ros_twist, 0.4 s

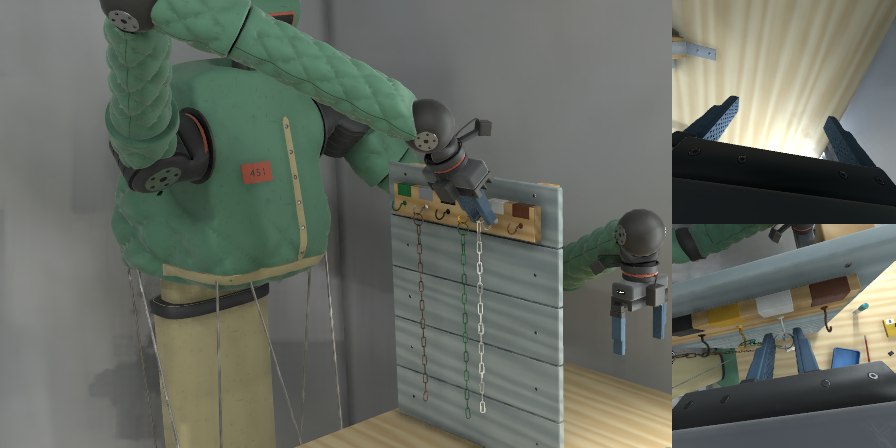R 716 34 1266, 0 58 -82, 100 0 0, 24. L 809 354 980, 0 0 -100, 0 100 0, 110. Camera 2022 -1320 1708, -76 60 -23, 63 77 -5

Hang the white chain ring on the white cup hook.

right_twist: {linear: {x: 0.001, y: 0.010, z: -0.033}, angular: {x: 0.43, y: 0.00, z: 0.00}}
right_gripper: {position: 0.019}
left_twist: {linear: {x: 0.000, y: 0.000, z: 0.000}, angular: {x: 0.00, y: 0.00, z: 0.00}}
left_gripper: {position: 0.110}
